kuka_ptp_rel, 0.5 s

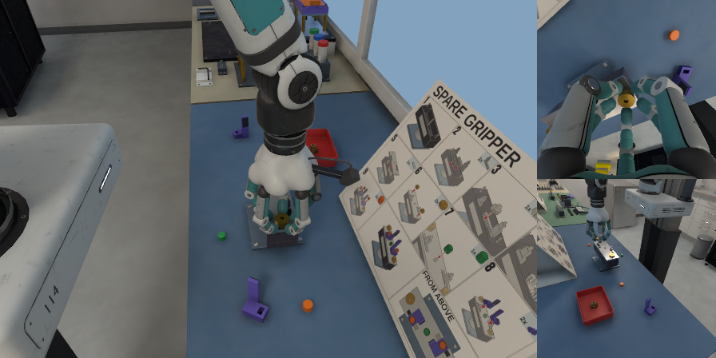R joints -26 21 131 1 28 -166, 410 174 101, 0 0 -100, -98 -20 0, 30, tips 0 -23 147, 22 -7 147, 14 19 147, -14 19 146, -22 -8 146. Torso joints 760. Camera 364 -261 548, 4 77 -64, 100 -6 0

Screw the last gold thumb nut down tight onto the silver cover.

PTP_REL {A1 -0.38, A2 0.14, A3 -0.11, A4 -1.35, A5 0.17, A6 -0.04}
GRIP(28.5)
SET_thumb({thumb_x 0.0, thumb_y 2.1, thumb_z 0.0})
SET_index({index_x -1.9, index_y -0.1, index_z 0.0})
SET_middle({middle_x -1.1, middle_y -1.0, middle_z 0.0})
SET_ring({ring_x 0.0, ring_y -1.2, ring_z 0.0})
SET_little({little_x 1.1, little_y 1.0, little_z 0.0})
